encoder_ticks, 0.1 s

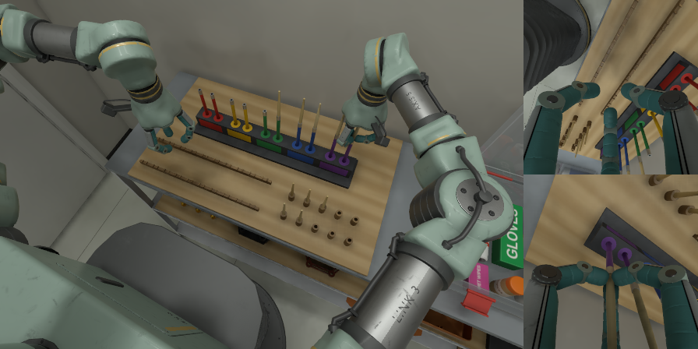R joints 90 23 -88 64 -127 114 86, 614 -166 971, -2 1 -100, -13 99 1, 4, tips 0 -11 131, 9 5 131, -7 5 131. L joints 107 47 -97 125 -111 107 105, 395 201 1032, 0 0 -100, 46 89 0, 30, tips 0 23 146, 20 -12 147, -20 -12 147. Torso joints 371. Base. Camera 161 -168 1565, 40 24 -89, 45 -89 -4
3075,2306,1050,2775,604,3340,3029,4,0,-11,131,9,5,131,-7,5,131,3267,2584,946,3467,782,3263,3245,30,0,23,146,20,-12,147,-20,-12,147,371,0,0,2048

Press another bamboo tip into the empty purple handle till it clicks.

3077,2304,1045,2770,606,3344,3024,0,0,-8,130,4,2,128,-3,2,128,3267,2583,945,3463,782,3263,3242,30,0,23,146,20,-12,147,-20,-11,147,370,0,0,2048
